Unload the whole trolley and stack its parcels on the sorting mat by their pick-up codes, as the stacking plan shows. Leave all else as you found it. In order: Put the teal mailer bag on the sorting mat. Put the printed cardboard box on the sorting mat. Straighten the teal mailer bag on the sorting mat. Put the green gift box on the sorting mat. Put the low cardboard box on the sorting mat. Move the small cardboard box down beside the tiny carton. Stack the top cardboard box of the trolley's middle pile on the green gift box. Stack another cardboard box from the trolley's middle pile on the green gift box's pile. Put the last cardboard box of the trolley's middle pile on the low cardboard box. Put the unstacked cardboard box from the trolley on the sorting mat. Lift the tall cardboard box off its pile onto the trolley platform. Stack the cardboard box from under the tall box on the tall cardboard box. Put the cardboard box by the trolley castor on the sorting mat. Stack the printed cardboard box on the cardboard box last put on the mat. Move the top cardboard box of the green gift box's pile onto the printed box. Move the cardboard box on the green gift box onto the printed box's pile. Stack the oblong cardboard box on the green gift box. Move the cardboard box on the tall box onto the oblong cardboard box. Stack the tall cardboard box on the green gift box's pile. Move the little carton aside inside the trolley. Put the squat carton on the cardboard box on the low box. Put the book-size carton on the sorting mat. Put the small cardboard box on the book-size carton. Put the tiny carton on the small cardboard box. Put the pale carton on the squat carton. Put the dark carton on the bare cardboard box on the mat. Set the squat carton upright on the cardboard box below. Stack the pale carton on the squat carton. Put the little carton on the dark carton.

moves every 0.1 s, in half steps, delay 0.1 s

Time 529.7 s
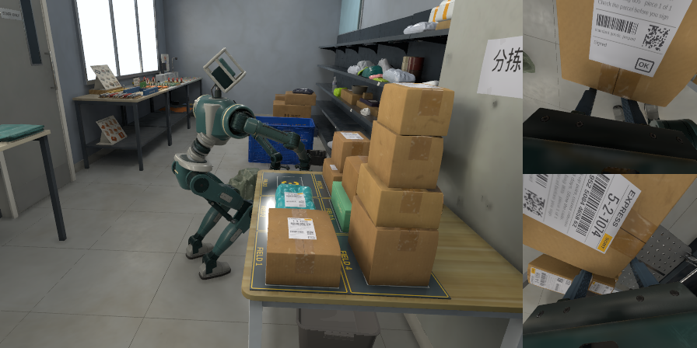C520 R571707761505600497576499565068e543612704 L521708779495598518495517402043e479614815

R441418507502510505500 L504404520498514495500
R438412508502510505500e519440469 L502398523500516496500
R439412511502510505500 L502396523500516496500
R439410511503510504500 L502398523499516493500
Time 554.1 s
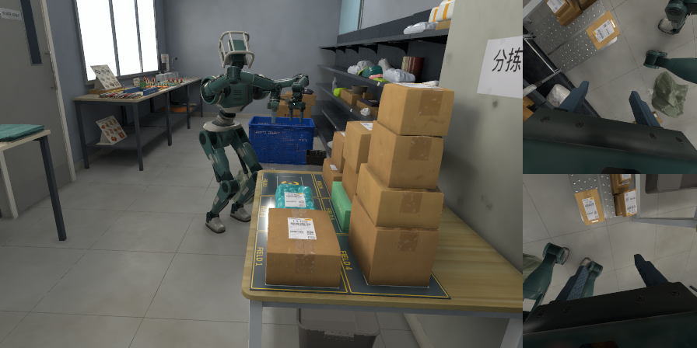C520 R519605776497598482501482402084e458532748 L556606809502600502429500571074e572546881

hold
hold
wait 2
R500502500 L500502500
R500508500e500508500 L500508500e500508500
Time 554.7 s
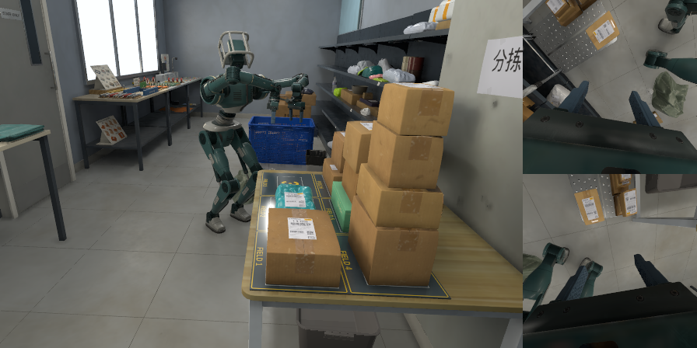C520 R519605776497598482501482402084e458532748 L556606809502600502429500571074e572546880

R500518500e500518500 L500518500e500518500
R500526500e500526500 L500526500e500528500
R500532500e500534500 L500534500e500534500
R500542500e500540500 L500542500e500540500
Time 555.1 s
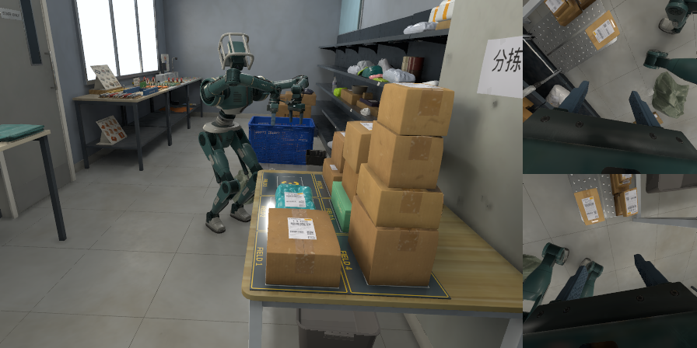C520 R519609776497598482501482402084e458537748 L556611809502600502429500571074e572551880

R500550500e503546499 L500548500e500544500
R500550500e503544499 L500548500e500544500
R500544500e500542500 L500544500e500542500
R500542500e500542500 L500542500e500542500
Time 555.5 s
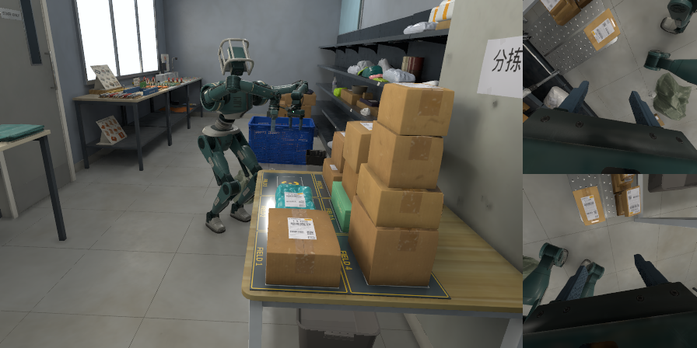C520 R519620776497598482501482402084e458547747 L556621809502600502429500571074e572561880

R500540500e500542500 L500542500e500542500
R500540500e500542500 L500542500e500542500
R500542500e500542500 L500542500e500542500
R500540500e500540500 L500540500e500540500
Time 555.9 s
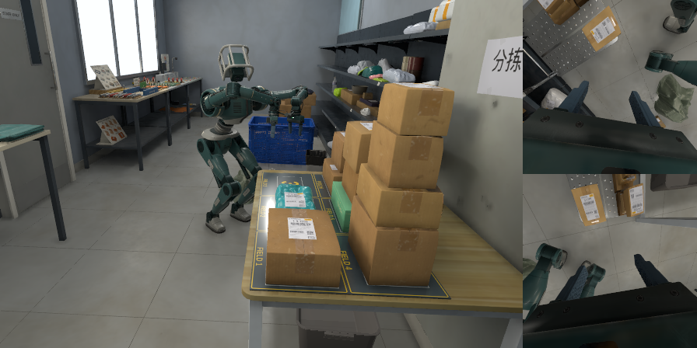C520 R519629776497598482501482402084e458556747 L556631809502600502429500571074e572570880

R500538500e500540500 L500538500e500538500
R500540500e500540500 L500540500e500540500
R500540500e500540500 L500540500e500540500
R500538500e500538500 L500538500e500540500
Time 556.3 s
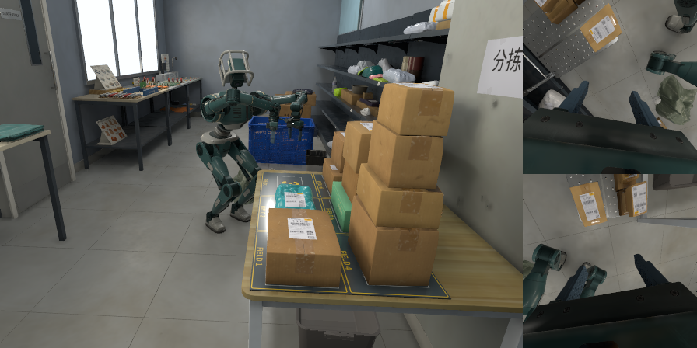C520 R519637776497598482501482402084e458563747 L556638809502600502429500571074e572577880

R499538502e500538500 L500538500e500538500
R500538500e500538500 L500536500e500536500
R500536500e500538500 L500536500e500538500
R500538500e500538500 L500538500e500540500
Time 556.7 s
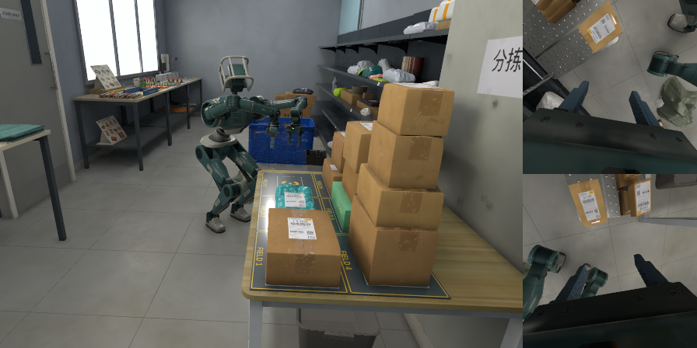C520 R519645776497598482501482402084e458571747 L556647809502600502429500571074e572585880

R500538500e500538500 L500540500e500538500
R500540500e500538500 L500540500e500538500
R500536500e500538500 L500536500e500538500
R500536500e500536500 L500534500e500536500
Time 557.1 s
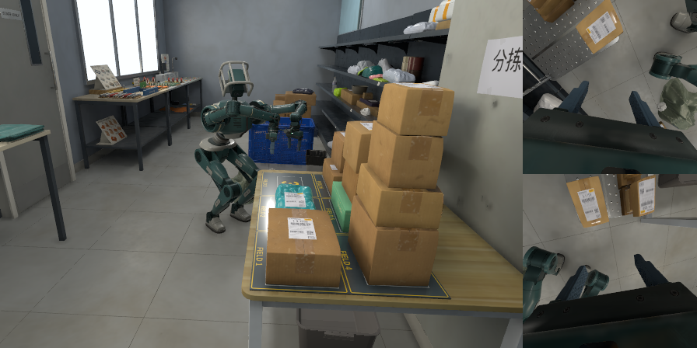C520 R519655776497598482501482402084e458582747 L556656809502600502429500571074e572596880

R500536500e500536500 L500534500e500534500
R500536500e500536500 L500538500e500536500
R500536500e500536500 L500538500e500538500
R500536500e500538500 L500538500e500538500
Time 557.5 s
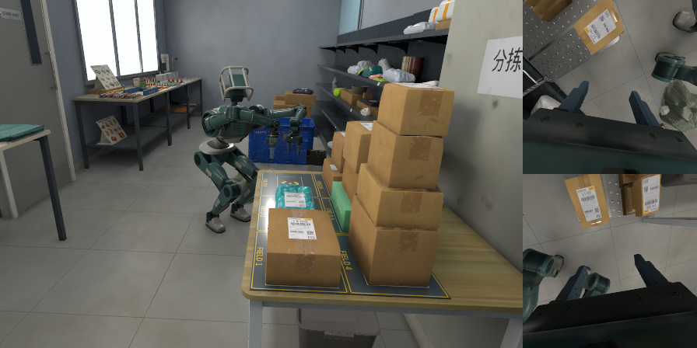C520 R519662776497598482501482402084e458588747 L556663809502600502429500571074e572602880

R500538500e500538500 L500536500e500538500
R500534500e499536502 L500534500e499536502
R500528500e497534501 L500528500e499534502
R500518500e497524501 L500518500e499524502
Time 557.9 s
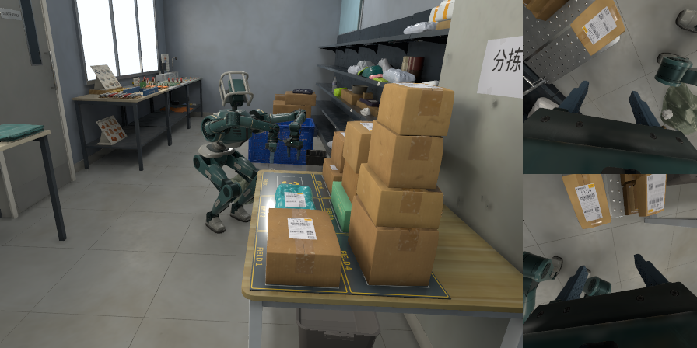C520 R519671776497598482501482402084e458598748 L556672809502600502429500571074e572612880

R500508500 L500508500
hold
hold
hold
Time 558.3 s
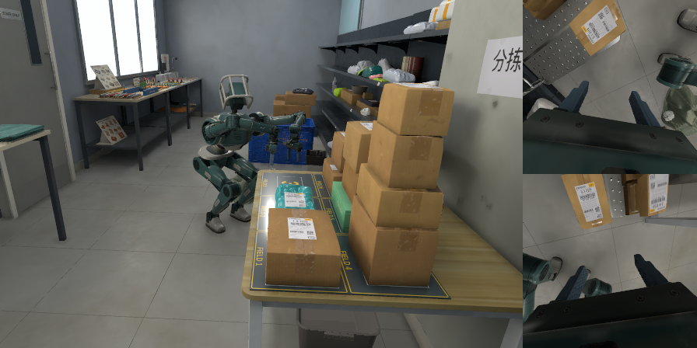C520 R519672776497598482501482402084e458599748 L556673809502600502429500571074e572613881

hold
R500504500500500500493 L500504500
R500514500 L504514497
R501526498 L510526494
